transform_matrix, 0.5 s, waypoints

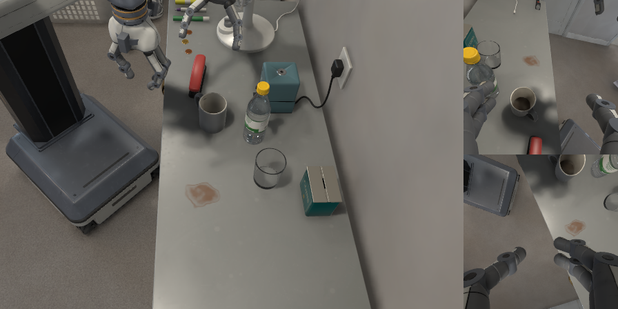R 611 -10 323, -1 0 -100, 92 40 -1, 35, tips 0 -28 144, 12 24 146, -12 24 146. L 584 225 270, 40 -65 -65, -73 -65 20, 118, tips 0 68 146, 12 -67 147, -12 -67 147. Camera 1090 -328 892, -32 45 -84, 75 66 7
right matrix: -0.403 0.915 -0.005 0.611 0.915 0.403 -0.001 -0.010 0.001 -0.005 -1.000 0.323; gripper: 0.035; thumb: 0.000 -0.028 0.144; index: 0.012 0.024 0.146; middle: -0.012 0.024 0.146
left matrix: 0.549 -0.735 0.398 0.584 -0.395 -0.648 -0.652 0.225 0.737 0.201 -0.646 0.270; gripper: 0.118; thumb: 0.000 0.068 0.146; index: 0.012 -0.067 0.147; middle: -0.012 -0.067 0.147

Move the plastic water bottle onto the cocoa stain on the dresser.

right matrix: -0.048 0.999 -0.001 0.637 0.999 0.048 -0.003 0.001 -0.003 -0.001 -1.000 0.316; gripper: 0.044; thumb: 0.000 -0.032 0.145; index: 0.012 0.030 0.146; middle: -0.012 0.030 0.146
left matrix: 0.286 -0.762 0.580 0.610 -0.220 -0.642 -0.734 0.196 0.933 0.082 -0.352 0.263; index: 0.012 -0.067 0.146; middle: -0.012 -0.067 0.146
